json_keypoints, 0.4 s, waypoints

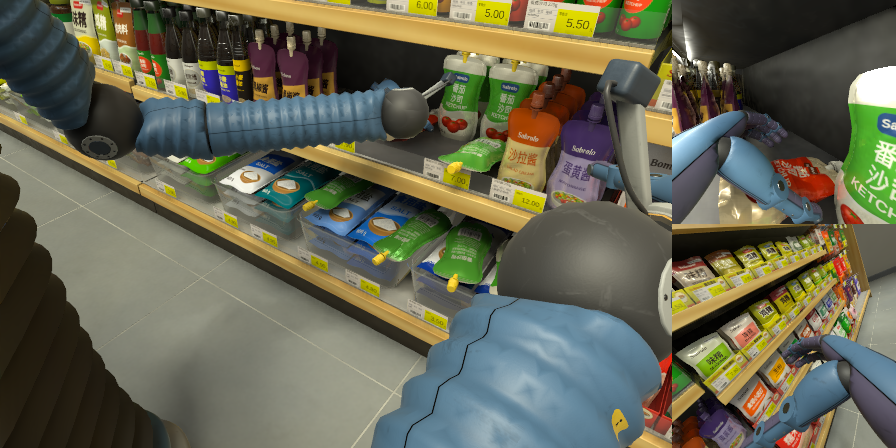R 797 -18 657, 45 86 -26, 89 -46 0, 116, tips 15 -27 139, 23 111 142, 6 111 142, -11 111 137. L 752 653 452, 53 59 -61, 51 -79 -33, 104, tips 14 18 141, 23 -101 143, 6 -101 142, -11 -102 137. Camera 468 -317 866, 10 81 -58, 99 -13 -2
{"right": {"points": [743.9, -120.5, 687.8, 737.1, 13.9, 657.3, 857.8, -49.1, 656.8], "thumb": [15.0, -27.0, 138.7], "index": [23.0, 110.7, 142.2], "middle": [6.1, 111.0, 142.1], "ring": [-10.5, 111.5, 137.5]}, "left": {"points": [688.0, 581.4, 524.5, 783.4, 603.6, 431.7, 719.8, 701.6, 472.1], "thumb": [14.5, 17.9, 141.1], "index": [22.9, -100.6, 142.6], "middle": [6.1, -100.9, 142.3], "ring": [-10.5, -101.9, 137.5]}}

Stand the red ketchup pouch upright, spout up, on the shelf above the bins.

{"right": {"points": [743.8, -120.7, 687.7, 737.0, 13.7, 657.3, 857.8, -49.3, 657.0]}, "left": {"points": [673.9, 596.8, 522.8, 768.8, 621.3, 429.8, 702.4, 718.0, 470.3], "thumb": [14.7, 17.4, 140.9], "middle": [6.0, -101.5, 142.1], "ring": [-10.4, -101.3, 137.8]}}
